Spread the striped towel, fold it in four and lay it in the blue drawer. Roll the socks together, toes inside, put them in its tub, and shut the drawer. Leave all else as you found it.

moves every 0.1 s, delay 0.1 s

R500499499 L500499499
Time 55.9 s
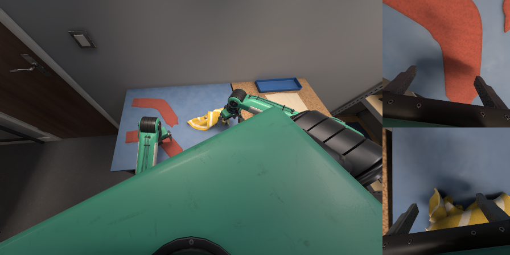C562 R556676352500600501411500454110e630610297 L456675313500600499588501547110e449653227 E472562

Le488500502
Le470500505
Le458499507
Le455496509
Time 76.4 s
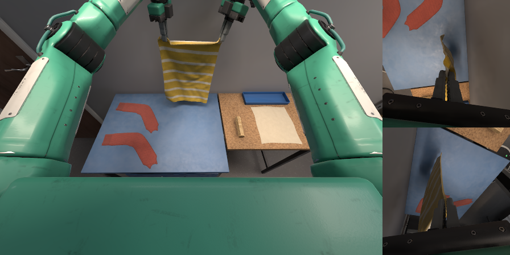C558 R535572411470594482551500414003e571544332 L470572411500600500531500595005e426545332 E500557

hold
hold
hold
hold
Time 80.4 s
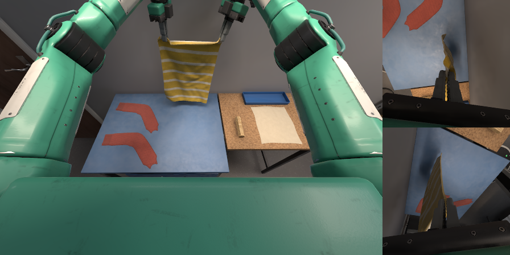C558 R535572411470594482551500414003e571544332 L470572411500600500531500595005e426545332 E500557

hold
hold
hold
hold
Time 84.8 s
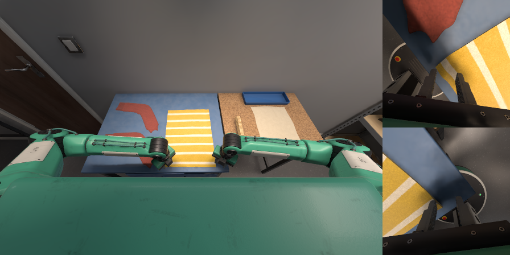C558 R542674299495600492586500449036e635604284 L464674298500600500565500576036e372603293 E500557

R508452512e509475509 L492451513
R506450518 L494450519
R505457516 L495457516
R502477507 L497477507
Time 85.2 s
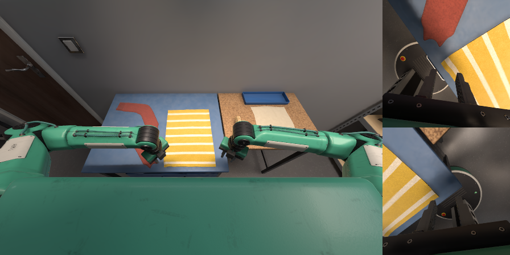C558 R546653304495600492586500449036e638594287 L461654304500600500565500576036e368593297 E500557

R500492500 L499492500
hold
hold
hold
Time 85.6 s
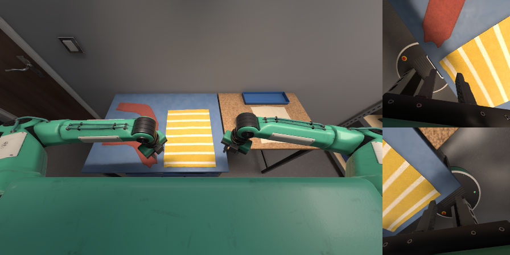C558 R546650305495600491586500449036e639593288 L460650305500600500565500576036e368592297 E500557

hold
R499500499 L500500499
R498500500
hold
hold
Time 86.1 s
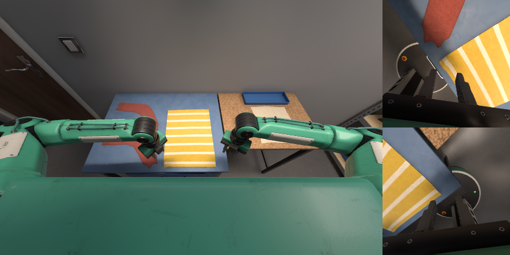C558 R546650306495599491586500449036e638594288 L460650305500600500565500576036e368592297 E500557

hold
R480504497501512499500 L500503522502511500500e502492507
R460508495501524498500 L500508545503522500500e505488512
R451510496500530498500 L499510556503527500500e507488513
R450509496500531498500 L498510555503528500500e508490512
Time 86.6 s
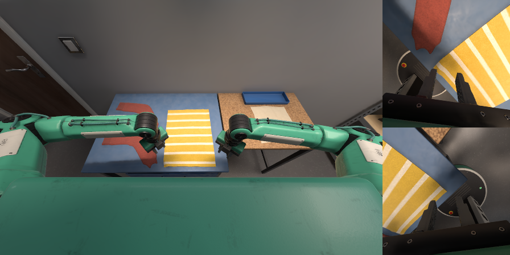C558 R535652305495600493572499431036e626603296 L460652317500600502580499561036e370588301 E500557

R451509494501530499500 L499509553503527500500e510492513
R452509494502530499500 L500508552503527500500e511494513
R452509495501530498500 L500508553504527500500e513494514
R452509495501530498500 L501509554504527500500
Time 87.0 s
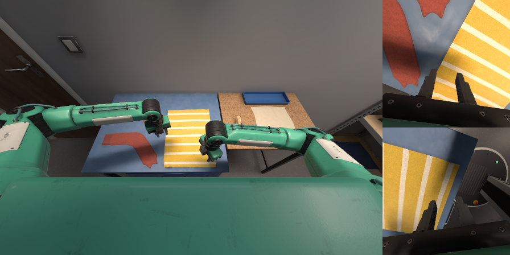C558 R514657303495600496535498406036e605617302 L460657340502600505597497524036e374585306 E500557

R452509495501530499500 L500509555504527500500
R452509495501530499500e450518505 L500509553504527500500
R452509495501530499500e449511508 L501509553504528500500
R453509495501530499503e451507507 L501508553503527500503
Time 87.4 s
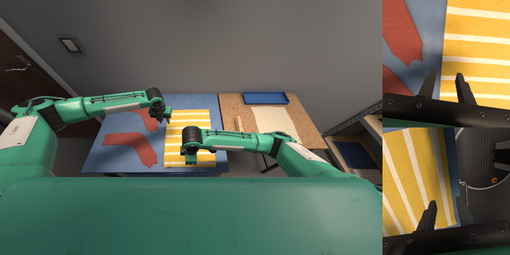C558 R494661301497600498491498400036e583625304 L460661364505600509599497484036e382585312 E500557

R453509495500530499500e450508502 L501508554503527500500
R453508495500530499500e451502503 L501508553504527500500
R453509494501530499500e451503499 L502509553504527500500
R457508495501528499500 L502508549504525500500
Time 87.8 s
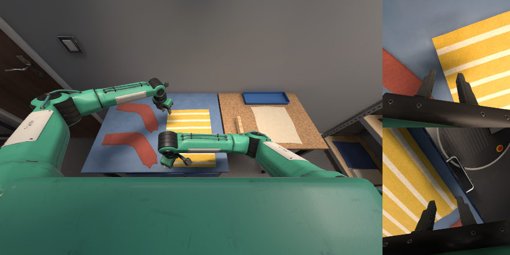C558 R476665299499600499454499411039e567627305 L460665384508599510587498451039e390585318 E500557

R473505496500517500500 L502504530503516500500
R491500498500506500500 L501500509
hold
hold
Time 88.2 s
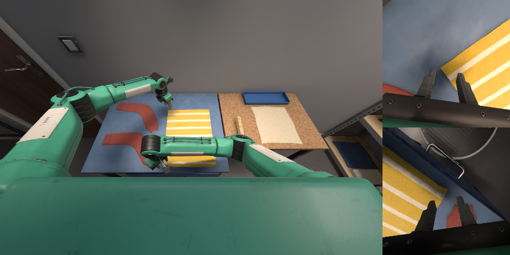C558 R463668298501600500432500427039e554629302 L460667398511599511573499431039e399586321 E500557

hold
hold
R502499500 L502499500
hold
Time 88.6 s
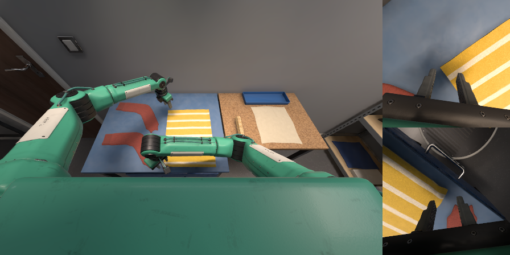C558 R464668298500600500432500427039e554629302 L460667398511599511573500432039e400586322 E500557

R502499500
hold
hold
hold
R503511500 L501510497
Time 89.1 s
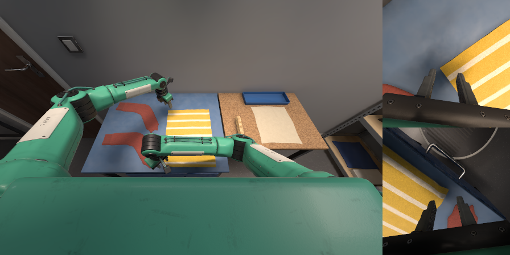C558 R464667299500600500432500427039e554629302 L461667398511599511573500432039e400586322 E500557

R506522502 L501522495
R507528504 L501528494
R507527504 L500526496e509512499
R505523501 L500523497e510510500
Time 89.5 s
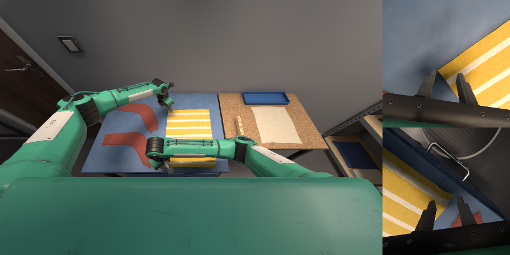C558 R466678300501600500432500427039e558632300 L461678396511599511573500431039e402591321 E500557

R502518500501500501489 L500518498500500500490
R500509500 L502509498
R501503500500500500490 L501504498500500501490
R502502500499500500490 L500504498500500501490
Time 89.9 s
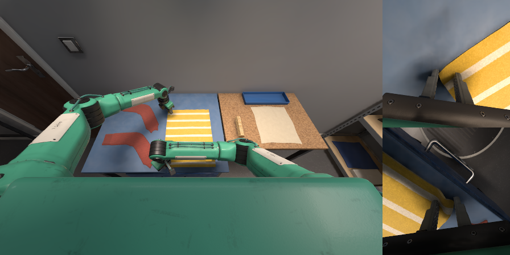C558 R466683301500600501432501427026e558633299 L461682397511599511573499431024e404594321 E500557

R502502501499500500490 L500504498500500501490
R502502500500500500491 L500504498500500501490
R501502500500500500492 L500504498501500500493
R501502499499500500495 L500504498501500500495
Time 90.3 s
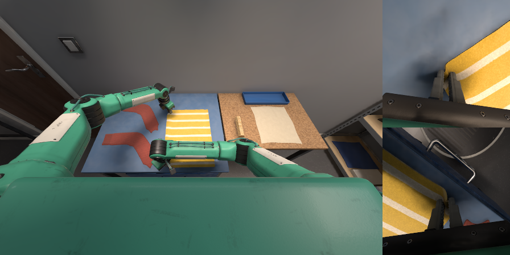C558 R467683302500600501432501427008e559633299 L461682396511599510573499431007e404594321 E500557

R501502499
hold
hold
R509483499500506500500 L507485499500494500500
R517465500500512500490 L516465499501489499490
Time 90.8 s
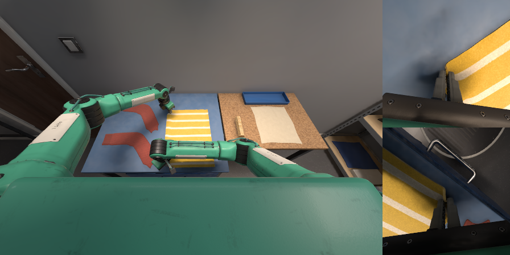C558 R468682302500600501431501427005e560633299 L462682396511599511573500432004e403593321 E500557

R523457500500515501500e517493508 L524453501502486498500
R527458500500516500500e521483518 L528454500502484497500e503480508
R533463500499518500500e528472526 L534460500502481497500
R538469501499520500500e536466528 L540467500503479497500
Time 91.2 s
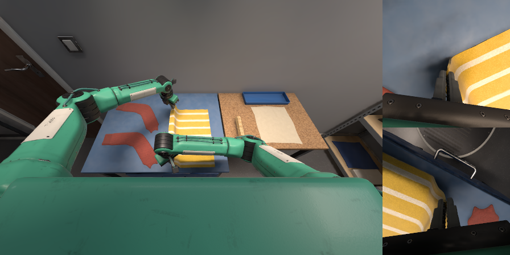C558 R477665302500600501417500444004e570626306 L472664396511598516586498449004e403585324 E500557

R544476501499522500500e543464524 L546474501503478497500
R547483500499523500500e546466517 L547481501503478497500
R548493500499524500500e548480502 L548492501504477497500
R547503500499524500500e549495486 L548503500504477498500
